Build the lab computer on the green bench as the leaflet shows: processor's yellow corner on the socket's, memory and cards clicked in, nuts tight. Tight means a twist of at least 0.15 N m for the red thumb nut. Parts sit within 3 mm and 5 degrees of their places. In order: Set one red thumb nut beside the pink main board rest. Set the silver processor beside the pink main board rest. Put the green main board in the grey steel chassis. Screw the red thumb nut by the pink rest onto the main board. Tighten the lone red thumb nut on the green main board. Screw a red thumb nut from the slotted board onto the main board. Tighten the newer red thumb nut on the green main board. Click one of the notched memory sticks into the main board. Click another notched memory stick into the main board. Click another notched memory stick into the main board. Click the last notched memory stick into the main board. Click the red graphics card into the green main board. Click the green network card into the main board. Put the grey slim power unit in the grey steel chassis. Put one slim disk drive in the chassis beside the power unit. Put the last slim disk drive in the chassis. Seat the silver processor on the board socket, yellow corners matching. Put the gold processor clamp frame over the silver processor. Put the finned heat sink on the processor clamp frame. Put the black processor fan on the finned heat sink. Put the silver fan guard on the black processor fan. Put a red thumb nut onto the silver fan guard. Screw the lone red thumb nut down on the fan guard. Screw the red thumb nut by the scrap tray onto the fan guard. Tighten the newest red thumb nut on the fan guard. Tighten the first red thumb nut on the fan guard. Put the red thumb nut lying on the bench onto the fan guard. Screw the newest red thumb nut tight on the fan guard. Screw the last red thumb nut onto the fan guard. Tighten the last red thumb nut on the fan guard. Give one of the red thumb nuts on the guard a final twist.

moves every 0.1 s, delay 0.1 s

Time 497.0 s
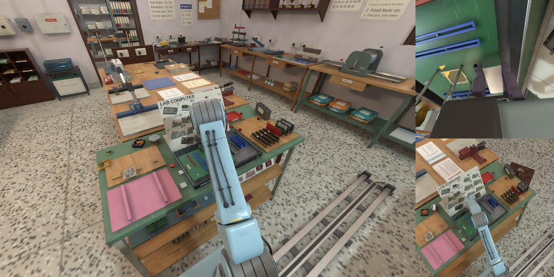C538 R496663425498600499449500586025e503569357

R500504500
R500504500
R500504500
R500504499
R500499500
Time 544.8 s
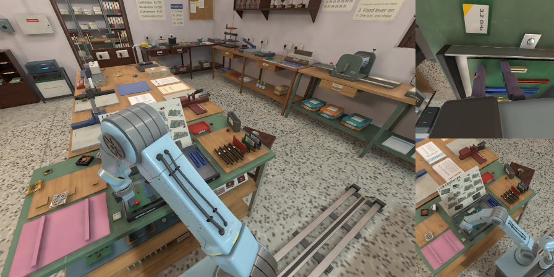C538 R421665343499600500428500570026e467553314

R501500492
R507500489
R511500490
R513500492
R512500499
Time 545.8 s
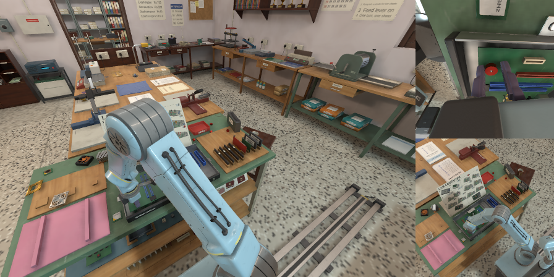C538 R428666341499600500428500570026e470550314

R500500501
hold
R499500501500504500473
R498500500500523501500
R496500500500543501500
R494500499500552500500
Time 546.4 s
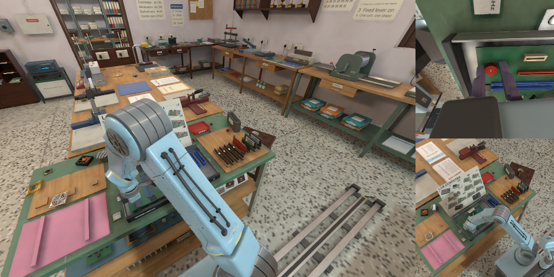C538 R428666341499600500440500580020e469550313

R494500500500554500500e484503478
R494500501500554500500
R495500502500554500500
R495499503500554501500
R495499503500554501500
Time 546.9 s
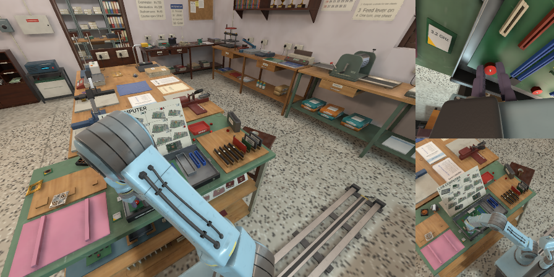C538 R426666341499600500536501593018e462552303

R496499504500553500500
R497499505500555500500e483510479
R498499505500554501500
R498499506500555501500
R500499506500554500500
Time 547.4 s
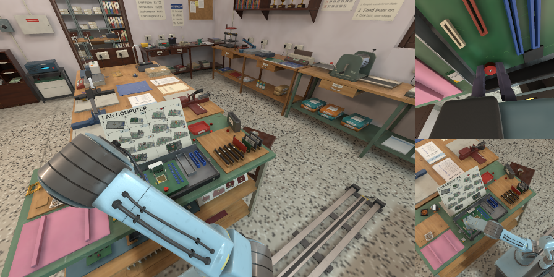C538 R425666342499600500599501517018e453557293

R500498505500553500500
R501498505500553501500
R502498505501553501500e484517480
R503498504501554501500e484519479
R503498503500554501500e486519482
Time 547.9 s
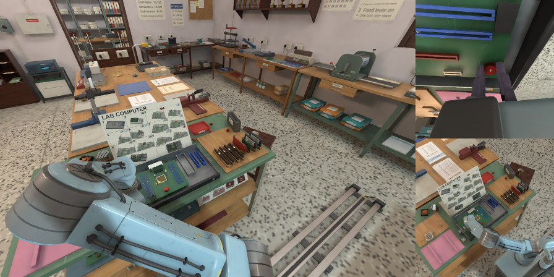C538 R425666344499600500565500424018e445565283

R504498502500555501500
R503497501500552501500
R500500500500500500500
hold
hold
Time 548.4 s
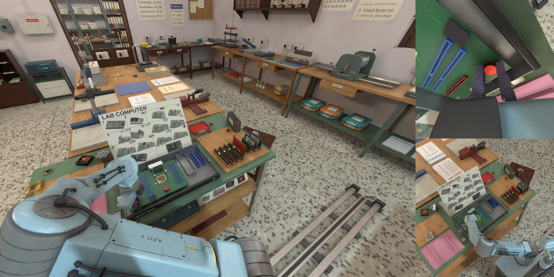C538 R427666345499600500502500400019e440572278

hold
hold
R500500500500499500510
R500500500500499500508
hold
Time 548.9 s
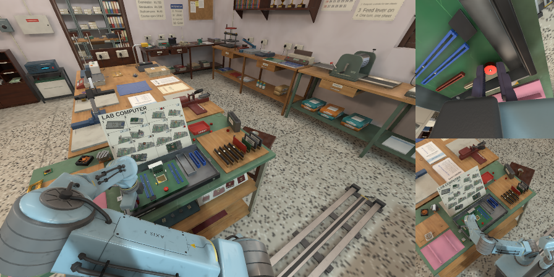C538 R426666345499600500510500401023e440571278

hold
hold
R499499500500486500500
R497497501500465500500
R496497500501452500500
R497498497501449499500e513484513
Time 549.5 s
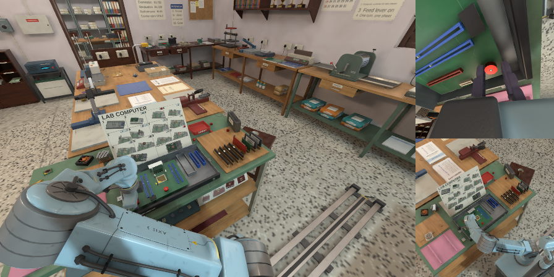C538 R426666345499600500535500406026e443568281

R498500496500462499500
R499500498500484500500
R500500500500497500500
hold
R500500500500501500473
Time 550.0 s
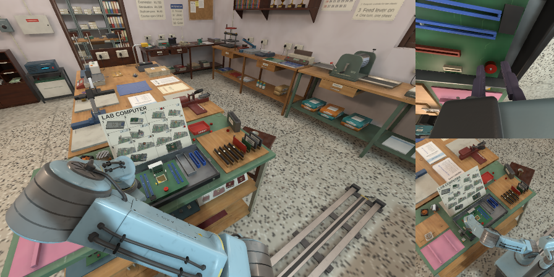C538 R425665344499600500579501438026e447562285

R501500501500513500500
R503501501500533500500
R504501501500545501500
R504501500500549501500
R505501500499550500500e485521483
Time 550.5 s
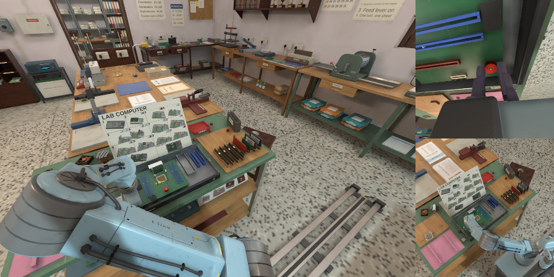C538 R426665345499600501547501412020e444566281

R505501499499550500500e485522483
R504500499500549501500e487521484
R503500498500548501500
R502500498500536501500
R501500498500517500500
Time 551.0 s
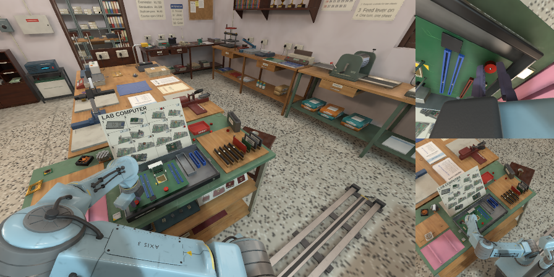C538 R428665345499600500458500409020e437577273

hold
hold
R500500500500500500500
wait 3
R500500500500500500510
R500500500500500500509
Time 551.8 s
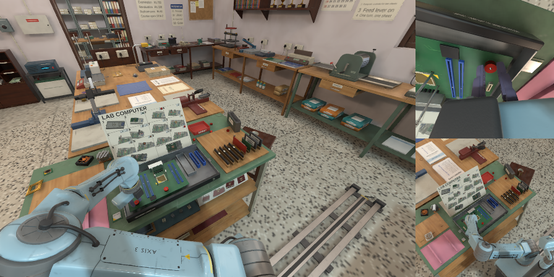C538 R428665345499600500445500416020e435579272

hold
hold
R500499499
R500494499
R500489500
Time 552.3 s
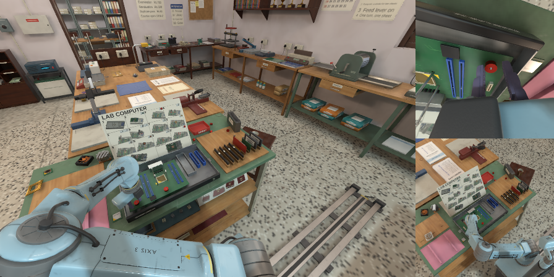C538 R428665345500600500445500416029e436579272

R500490500
R500495500
hold
hold
R500486500500500500485
R501470500
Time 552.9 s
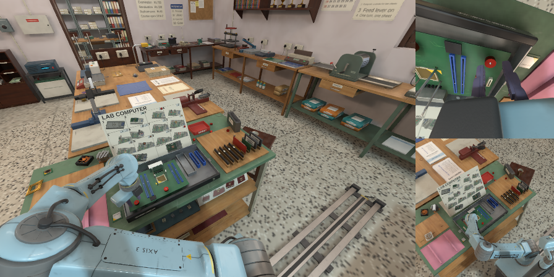C538 R428662345499600500445500416029e437577271

R505455503500496501500
R512451509500489500500
R530464522500475499500
R546486533500462499500
R553498539499456499500
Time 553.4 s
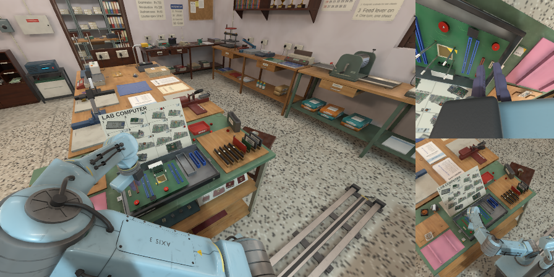C538 R435641350499600501463500407014e448560275

R553499538499455499500
R554500538500454499500
R553500537500455499500e533485544
R552500537500455499500e533490543
R551500538500456499500e534492542
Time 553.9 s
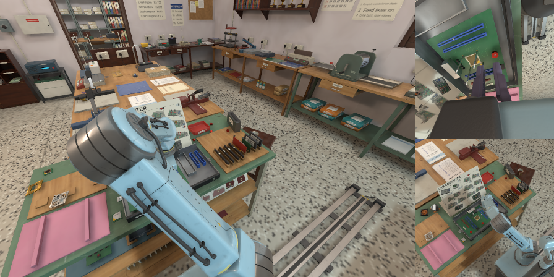C538 R464641370499600500546500411014e467547301

R550500536500457500500e534495539
R550501535500457500500
R551500536500456499500
R550499536500457499500
R551500536500456500500
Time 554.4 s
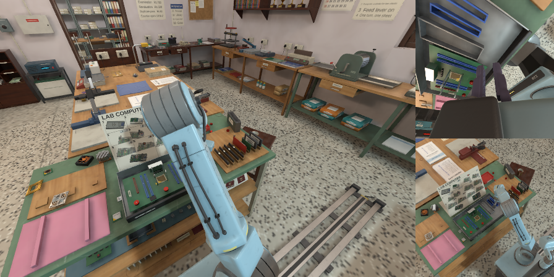C538 R492641390499600500597501474014e487545323

R551501536500457500500
R543509531500463499500
R533522524500472499500
R520528514500482500500
R508525505e502513515
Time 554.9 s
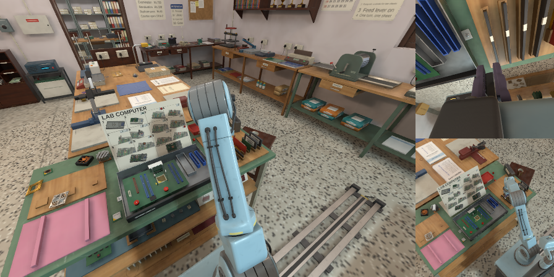C538 R517645408500600500589500546014e506550340

R500517501
hold
R500501499
hold
R500500500500500500500
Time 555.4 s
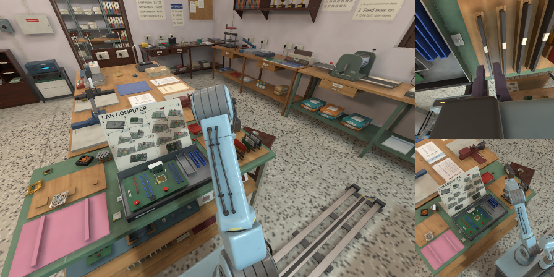C538 R519652410500600500586500551014e506554345

R500504500
R500511500
R500518500
R501521500
R501520500
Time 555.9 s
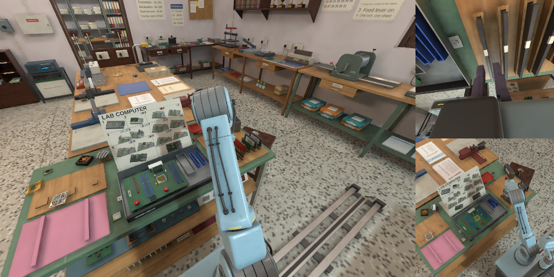C538 R519657410500600500586500551014e506556347

R501513501
R501507501
hold
hold
R501500500500500500486
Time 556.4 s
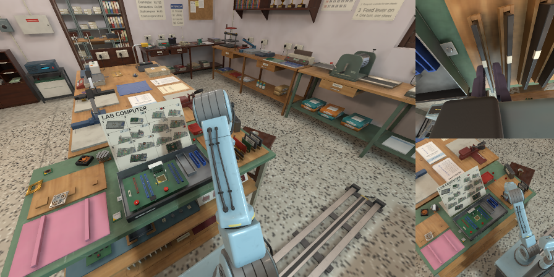C538 R520663410500600500586500551014e506559350

hold
hold
hold
hold
hold
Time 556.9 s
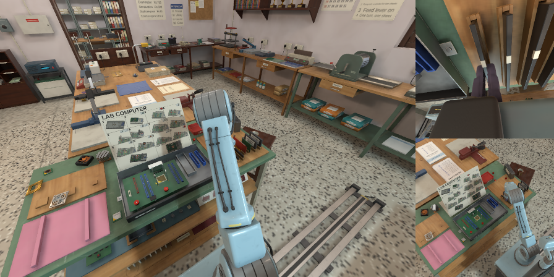C538 R520663410500600500586500551005e506559350

R499486500
R499471500
R499453500
R497446499
R483451492
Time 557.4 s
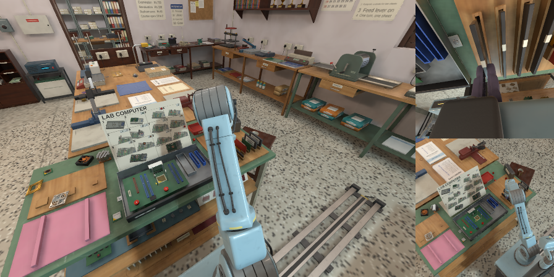C538 R520651410500600500586500551005e507553344

R466465483
R453483477500500500500e479486473
R447495474e476490475
R444500473e477493477
R443501472
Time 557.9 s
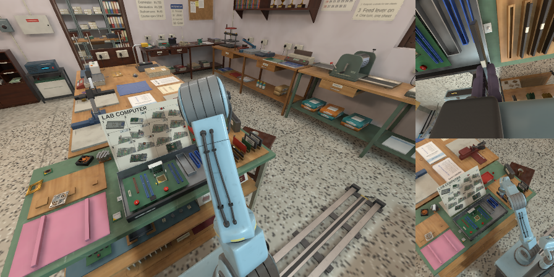C538 R501635401500600501586500551005e499544330

R444500472
R444500472500500501500
R444500473
R443500472
R443500472
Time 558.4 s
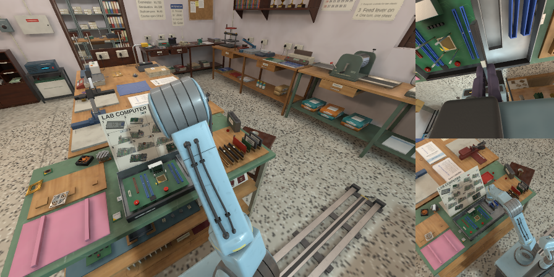C538 R469635385499600501586500551005e488542318

R444500473
R443500473e475506484
R445502473e474508484
R450513475500499501500e474512489
R460526480
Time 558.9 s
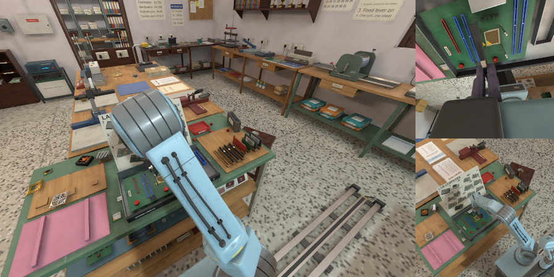C538 R438636370499600500586500551005e475545309

R476537489
R493542496
R501536500
R501525501
R501512500
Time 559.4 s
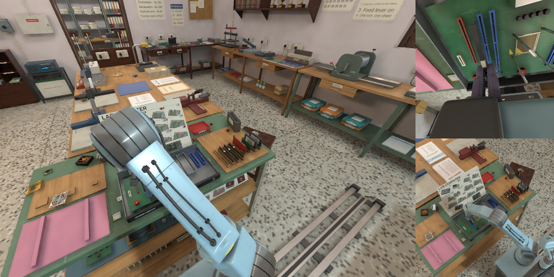C538 R427654364499600500586501552005e464554311

hold
R500500500
hold
hold
hold
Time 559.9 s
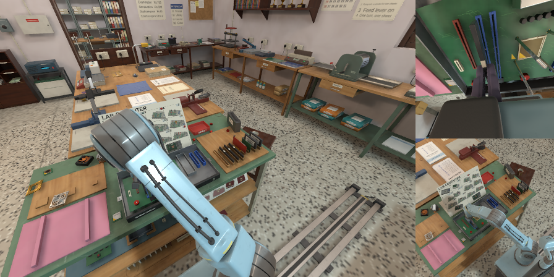C538 R427658364498600500586501551005e463555312

R501500500
R502502500500500499500
R502504500
R501505500
R501505500
R500505500
